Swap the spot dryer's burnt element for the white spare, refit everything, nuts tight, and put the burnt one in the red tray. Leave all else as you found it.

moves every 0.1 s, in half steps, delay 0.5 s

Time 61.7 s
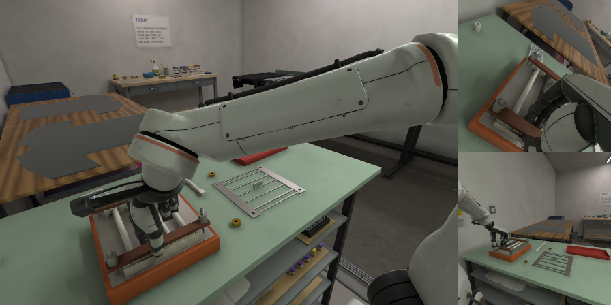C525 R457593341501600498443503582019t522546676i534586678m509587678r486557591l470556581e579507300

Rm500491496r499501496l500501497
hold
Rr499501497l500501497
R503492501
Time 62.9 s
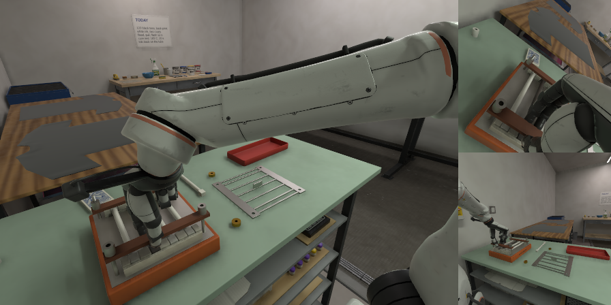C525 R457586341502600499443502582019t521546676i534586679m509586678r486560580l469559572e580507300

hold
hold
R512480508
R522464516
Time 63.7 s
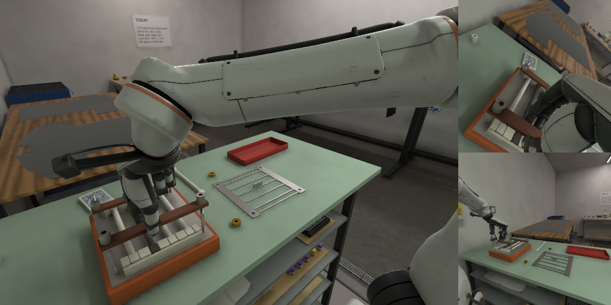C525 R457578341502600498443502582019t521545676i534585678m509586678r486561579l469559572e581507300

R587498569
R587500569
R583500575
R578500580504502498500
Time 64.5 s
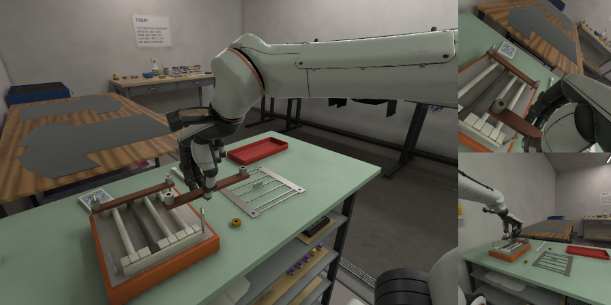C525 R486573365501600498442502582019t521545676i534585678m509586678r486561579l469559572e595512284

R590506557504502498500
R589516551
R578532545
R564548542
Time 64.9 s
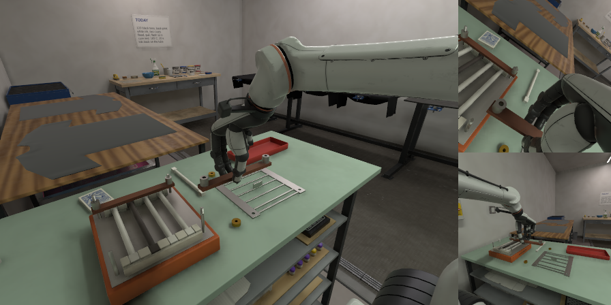C525 R501573381501600498443502582019t521546676i534585678m509586678r486561579l469559572e590512278

R545564533
R529572522
R516576511
R506572504
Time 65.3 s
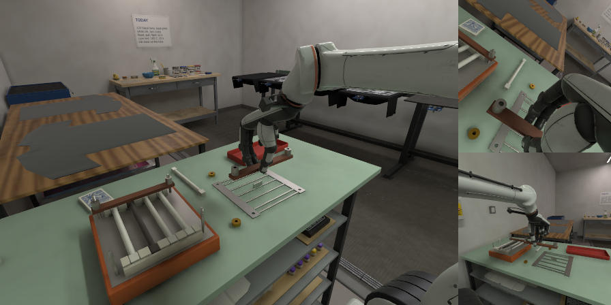C525 R521575395500600500443501582019t521546676i534585678m509586678r486561579l469559572e579512274

R503564501
R500550500
R499528498
Rt503518495i499490497
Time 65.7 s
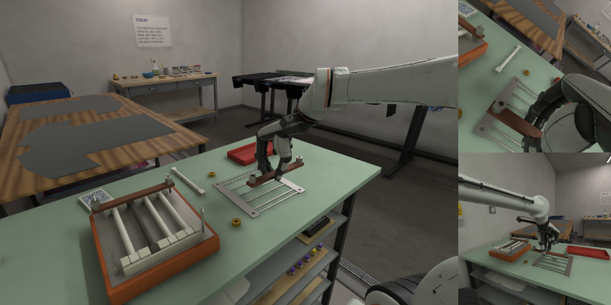C525 R530590402501600499443501582019t521546676i534585678m509586678r486561579l469559572e575510278

hold
R499498498
hold
hold
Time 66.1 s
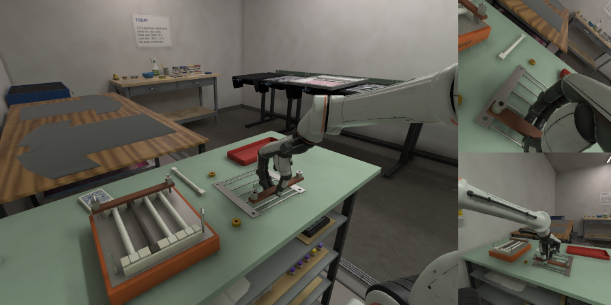C525 R531602402502600500443501582019t521546676i534585678m509586678r486561579l469559572e575509281

hold
R497500499
hold
hold
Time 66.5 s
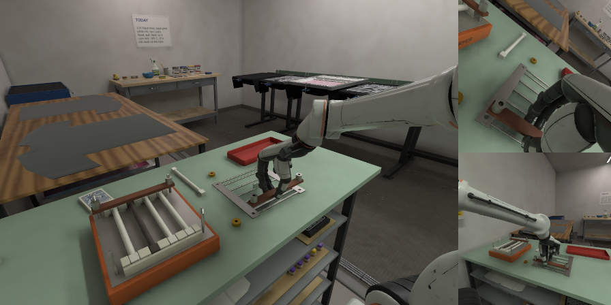C525 R531603402502600500443501582019t522545676i534585678m509586678r486561579l469559572e575509281

hold
R504514498504500505500
R506530498508500508500
R506536498
R504528498
R502516499
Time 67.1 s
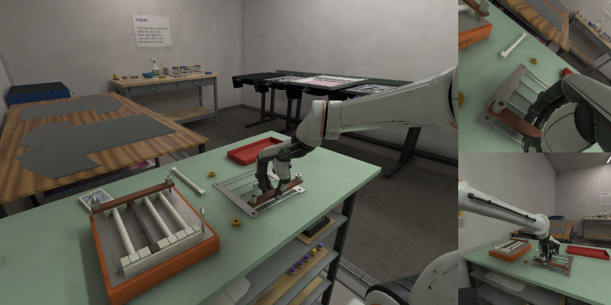C525 R530603402502600500443501582019t522545676i534585678m509586678r486561579l469559572e575509281

hold
hold
R499508498
hold
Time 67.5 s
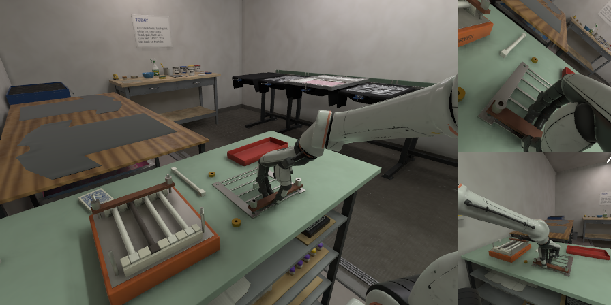C525 R531609402498600503443496582019t522546676i534585678m509586678r486561579l469559572e574509281

R500510500
hold
hold
Rt501509498i499495499m500496499
R499508498t499500500i500499500m500499500
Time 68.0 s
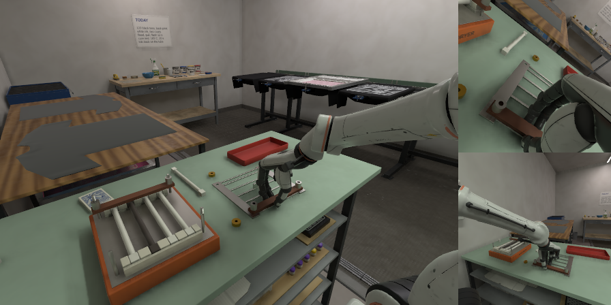C525 R531610402498600503444496582019t522546676i535585678m509586678r486561579l469559572e574509281

Rt500499500i500501500m500501500
Rt500498500i500501499m500501499
R501508497t500497500i500502499m500502499
Rt500496500i500502499m500502499
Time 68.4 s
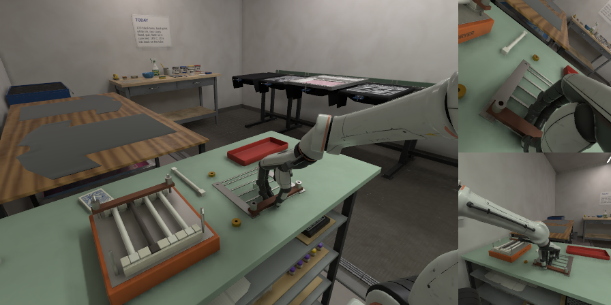C525 R531610402498600503444497583019t522546676i535586679m509586678r486561579l469559572e574509281

R501506497t500489501i499510500m500508500r500498505l500500503
R501494497t500487501i499509500l500498505
R501478497t500486502i499506500r500497510l501497509
R500460500t500493501r500499506
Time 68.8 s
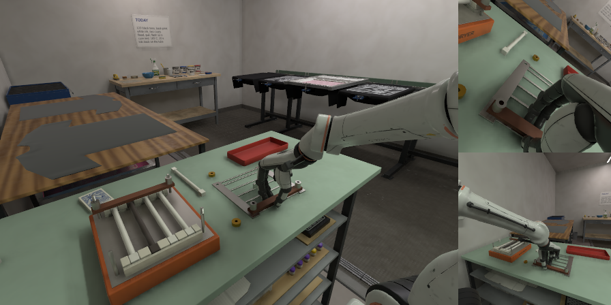C525 R531610402498600503444497582022t522545676i535588679m509588678r486561579l469559572e574509281

R498450501t500502500i500499500r500500505l500500504
R496446500t500505500r500500503l500500503
R491442500r500499504
R482440499
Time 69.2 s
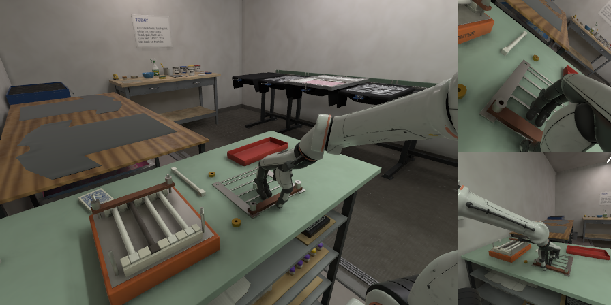C525 R531609401498600503443497582040t522535676i534597678m509596678r486559584l469558576e574509281

R471438497l501499501
R452444495497500499500
R436450493l501500501
R420464491497498499500
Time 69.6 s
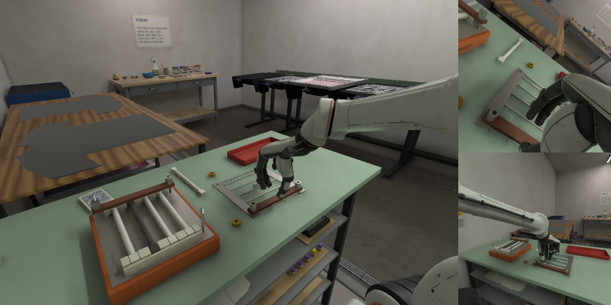C525 R530597401498600504443496582040t522536677i534596678m509597678r486558592l469556583e575511276

R408476488
R400484486
R399488487498500501500
R396490486
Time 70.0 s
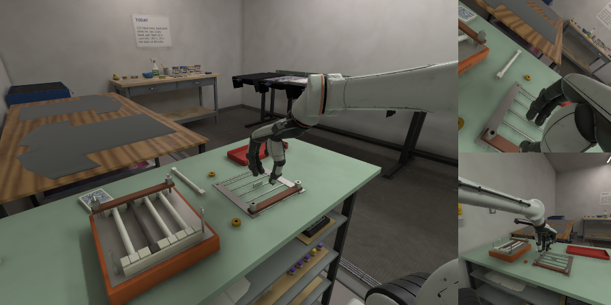C525 R520585400499600503444497583039t522536677i534596678m509597678r486557593l470555584e579511277

R393492485
R396490486499498503500
R399490487497498503500
R396490486
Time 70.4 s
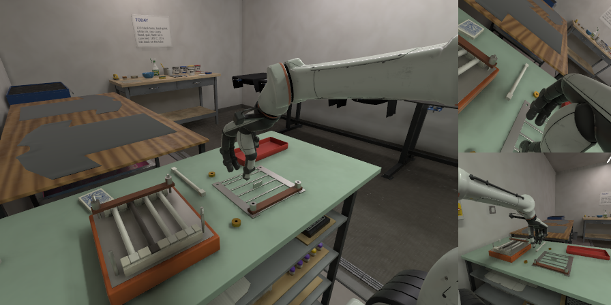C525 R499580397501600501443499582039t522536677i534596678m509597678r486557593l470556585e580509287

R398490485498498501500
R399490487
R399490487
R398490485499500503500
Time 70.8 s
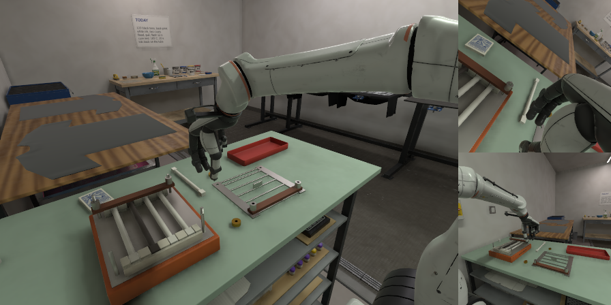C525 R476578394501600500443500582039t522536677i534596678m509597678r486557593l470556585e574507298

R400490486
R408506488498498501500
R421524488
R451536493
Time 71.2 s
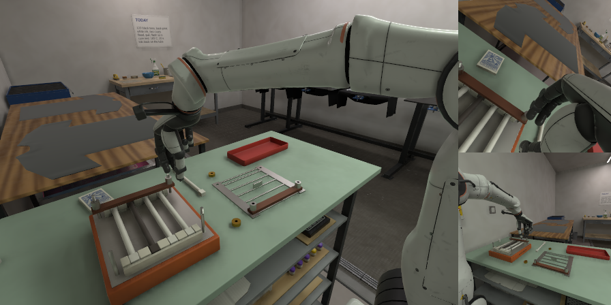C525 R453576390502600499443502582039t522536677i534596678m509597678r486557593l470556585e561507308

R481540497
R500526500500500504500
R504510500
hold
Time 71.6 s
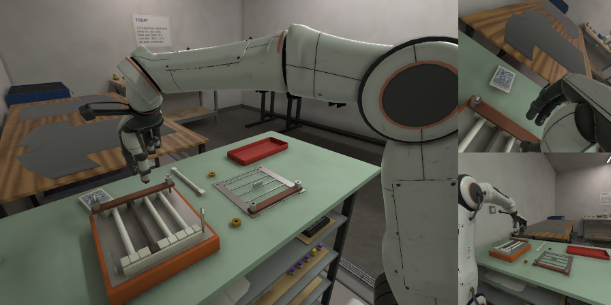C525 R433578387503600498442503582039t522536677i534596678m509597678r486557593l470556585e546511315

hold
hold
hold
R506496499
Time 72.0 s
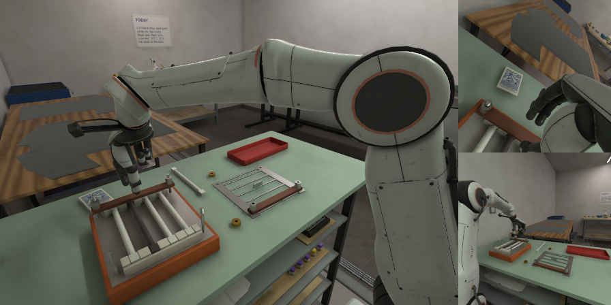C525 R430584386502600498442503581039t522536677i534596678m509597678r486557593l470556585e544512316

hold
hold
hold
R503516501
R503534501
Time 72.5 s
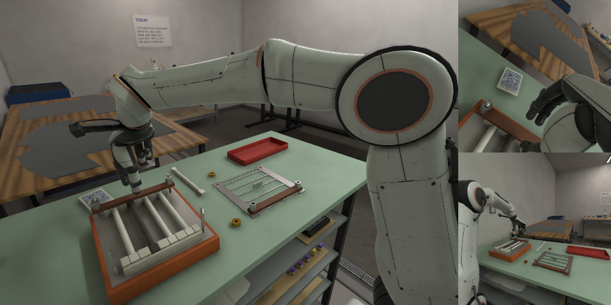C525 R430584386501600498442503582039t522536677i534596678m509597678r486557593l470556585e544511316

R504542500
R504534500
R504518498
hold
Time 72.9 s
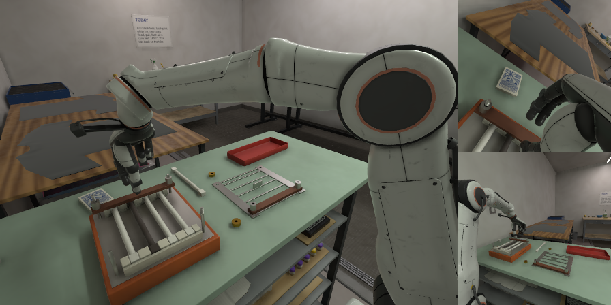C525 R430584386501600498442503582039t522536677i534596678m509597678r486557593l470556585e545511316

R502498499
hold
Rt500504500i500497500m500497500
Rt500506500i500495500m500495500
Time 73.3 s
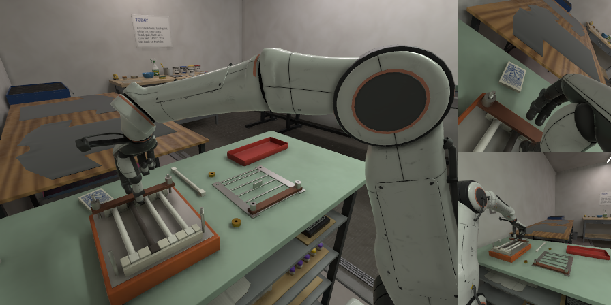C525 R431592387502600498442503582039t522536677i534596678m509597678r486557593l470556585e544512316

Ri500495500
Rt499505500i500495500m500495500
Rt499505500i500495500m500495500
Rt500505500i500495500m500495500
Rt500505500i500494500m500499500
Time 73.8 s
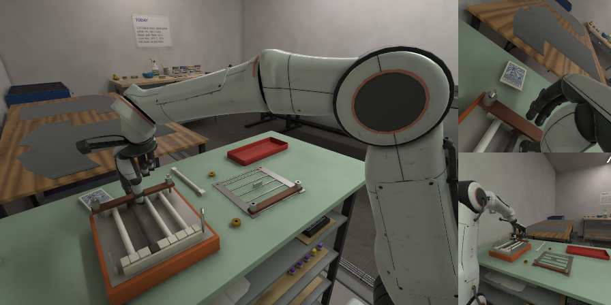C525 R430593387501600498442503582033t522539677i534594678m509594678r486557593l470556585e544512316

Rt500503499i499498499m499498499
Rt501510497i499495498m499495498r500500497l500500497
Rt502517495i498492497m499491497r500500496
R504496498t502518494i499490497m500490496r500500496l501500496
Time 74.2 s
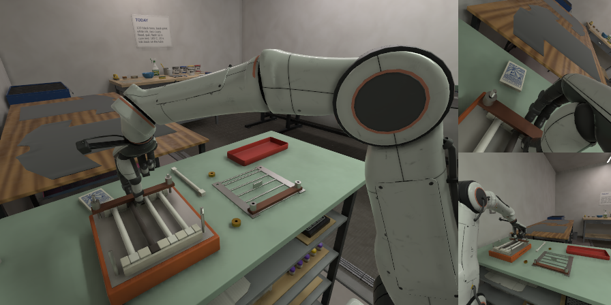C525 R430593387501600498442503582023t521545677i534588678m509589678r486557593l470556585e544512316

R504490498t502518494r500500496l501501496
R504482498i498490497m500489496r500500496
R504474498t501517495r499500496l501501497
R502474499i498489497m499491496r499501496l500501497
R503486501
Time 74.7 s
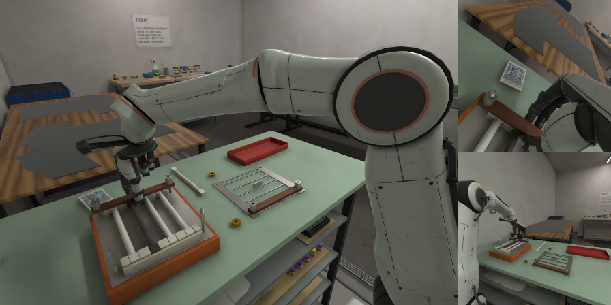C525 R430593387501600498442503582020t521547677i534587678m509589678r486557590l470556582e544512316

Ri499490497r500501496l500501497
hold
Rm500492497r500501497l500501497
R502494499
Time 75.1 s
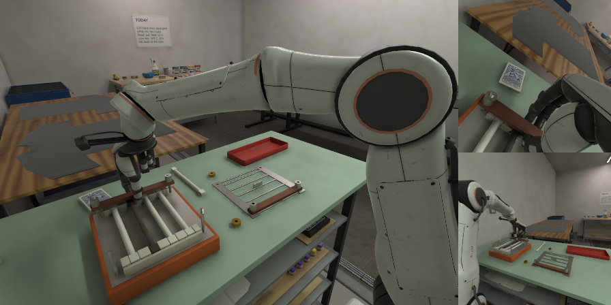C525 R431589386501600498442502582019t521547676i533587678m509587678r486557586l470557578e544511316

R504486498r500502498l500501498
R504478498
R504468498501502502500
R502464499r499502499
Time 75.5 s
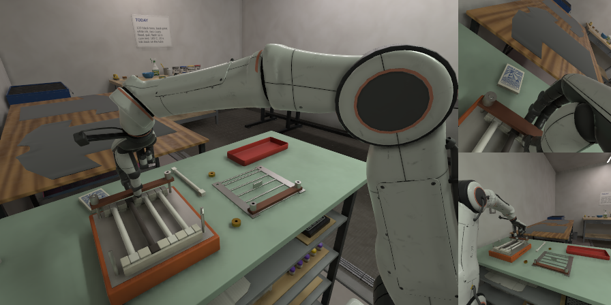C525 R431589387501600498442503582019t521547676i534587678m509587678r486558582l469558574e544512316

R502462499
R504466500
R504478500
hold
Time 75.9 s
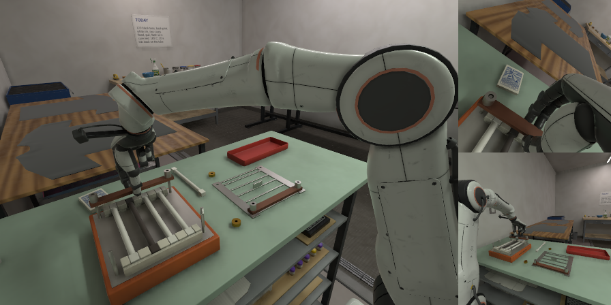C525 R431586387501600498442503582019t521547676i534587678m509587678r486560580l469559572e545511316

hold
hold
hold
R517490510
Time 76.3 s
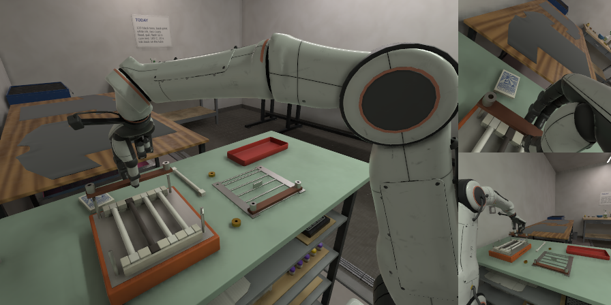C525 R431579387500600498443502582019t521547676i534587678m509587678r486561579l469559572e545511315

R536484524
R564486542500500500500
R584494557
R593496564
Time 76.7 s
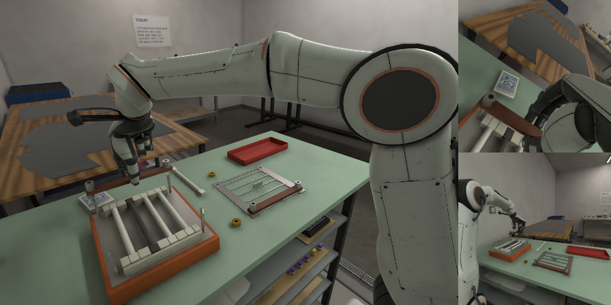C525 R431579387501600498443502582019t521547676i534587678m509587678r485561579l469559572e545511315

R595496563
R595498563
R595498563
R592498562501502497500
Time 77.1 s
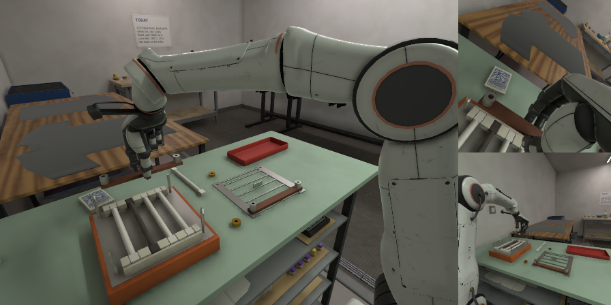C525 R442577395501600498443502582019t521547676i534587678m509587678r485561579l469559572e551510315

R593500564
R593500564
R592498562
R592498562
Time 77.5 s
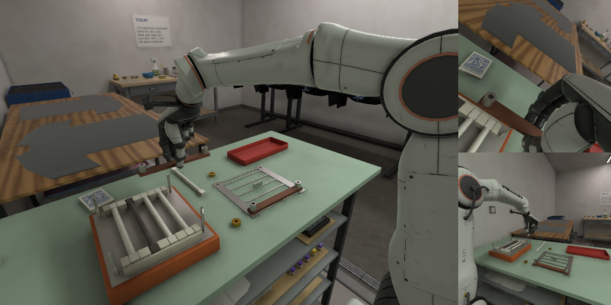C525 R462577409500600498443502582019t521547676i534587678m509587678r485561579l469559572e558508314

R592502562
R587514560
R580528555
R564546542
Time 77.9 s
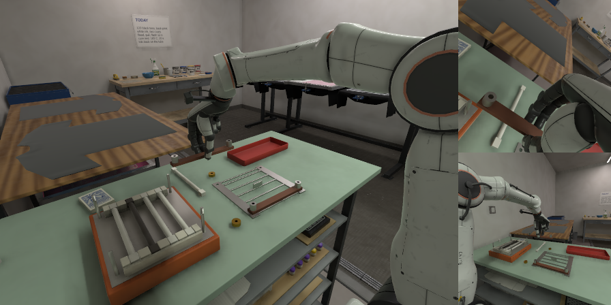C525 R481577424501600498443502582019t521547676i534587678m509587678r485561579l469559572e562508315

R549562533
R533572521
R520572511
R510564502
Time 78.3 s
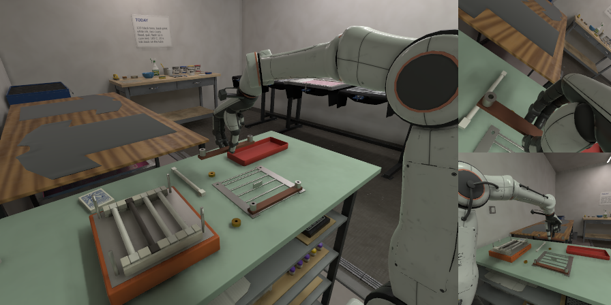C525 R498580436501600498443503582019t521547676i534587678m509587678r485561579l469559572e563508318

R502550499
R499526498
R501506497502500499500
hold
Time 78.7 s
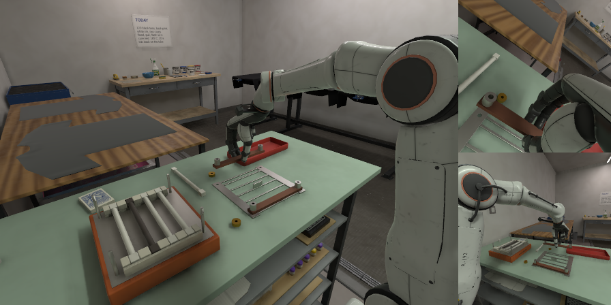C525 R507594443501600497443503582019t521547676i534587678m509587678r485561579l469559572e563509323

hold
hold
R499498498
R501506497499500503500
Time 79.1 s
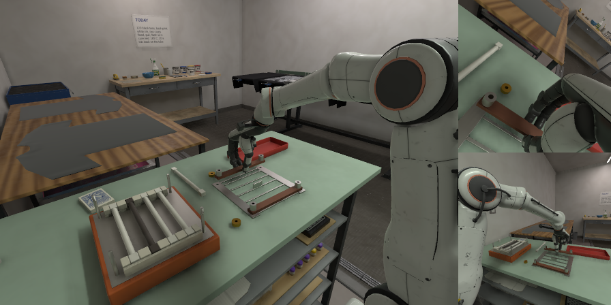C525 R508603443502600498443503582019t521547676i534587678m509587678r485561579l469559572e562510326

R502522499494498507500
R504534500492498508500
R503534501
R502522499
hold
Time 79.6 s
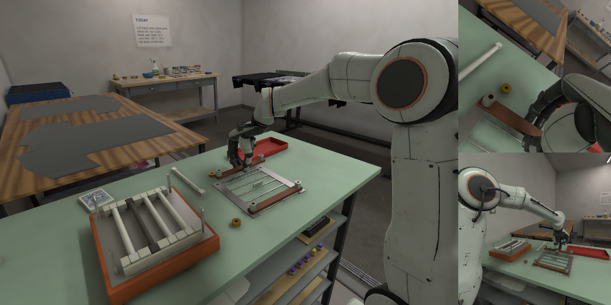C525 R508603443501600498443502582019t521547676i534587678m509587678r485561579l469559572e562510326

hold
hold
Rt501509498i499495499m500496499
R502500499t500501500i500500501m500499500
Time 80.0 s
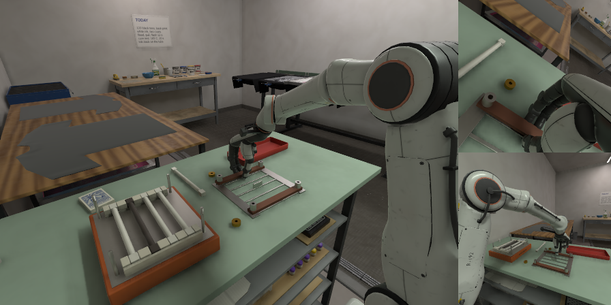C525 R508610443498600495442503582019t521547676i534586678m509587677r485561579l469559572e562511329

R502498499t500499500i500501500m500501500
R501494497t500499500i500502500m500502500
R501486497t500499499i500503499m500503499
R502476499t500498500i500503500m500503500
R502472499t500492500i500508500m500508500r500498505l501498504
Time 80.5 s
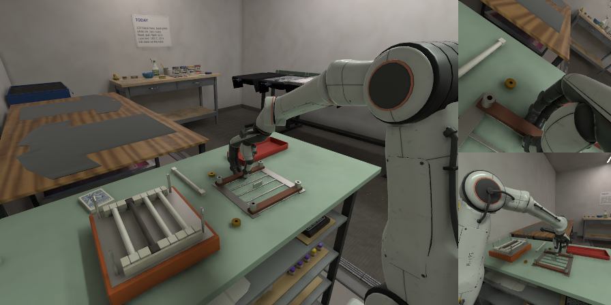C525 R508610443498600495442503582019t521546677i534586678m509587677r485561579l469559572e562511329

R501478497t501493500m500506501
R501488497r500497510l501497508
Rr500499506l500499505
Rr500500505
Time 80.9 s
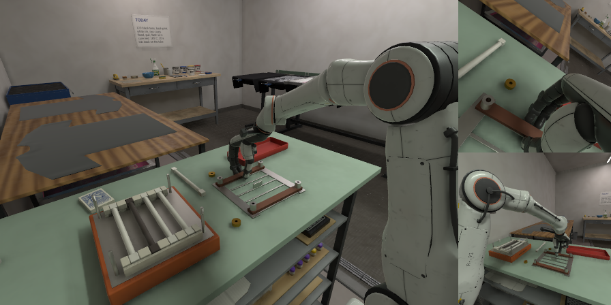C525 R508608443498600495442503582024t521544677i534589678m509589677r485561579l469559572e562511328

Rr500500503l501500502
Rr500500503l501500502
Rr500500503l501500502
R499498498r500499502l500500503
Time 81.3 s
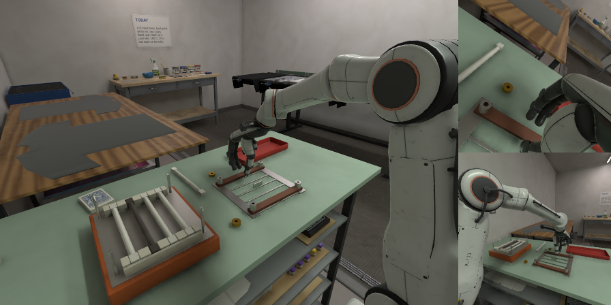C525 R508605443498600495442503582038t521537677i534596678m509596678r486559585l469557577e562511327

Rr500499502
R499498498
Rl501499501
hold
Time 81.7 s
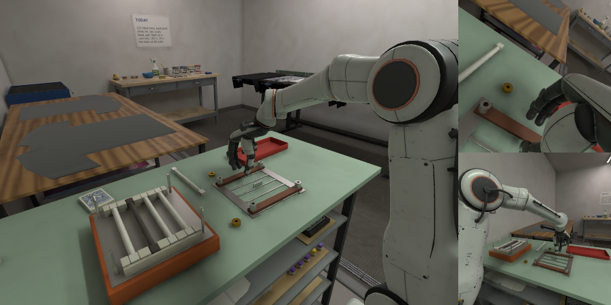C525 R508605443498600495442503582038t521537676i534596678m509596678r486558591l469556581e562511327

hold
R497476493500496500500t500505500i500494500m500495500
R489456485500492500500
R472450466502482499500i500494500m500494500
R457460447500472500500t500504500i500496500m500495500
